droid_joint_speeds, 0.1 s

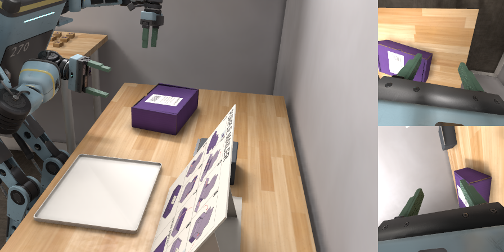R joints 85 30 -93 140 -28 -110 -7, 458 -97 167, 99 -2 -15, -15 1 -99, 79. L joints 116 60 -74 112 -79 94 -126, 465 261 200, -1 -21 -98, 0 98 -21, 79. Torso joints 383. Base. Camera 1071 -1232 656, -25 86 -45, 95 30 4

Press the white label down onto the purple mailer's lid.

[0.00, -0.02, 0.00, 0.01, 0.00, -0.03, -0.02, 0.28, 0.00, 0.00, 0.00, 0.00, 0.00, 0.00, 0.00, 0.28, 0.000, 0.000, 0.000, 0.00]
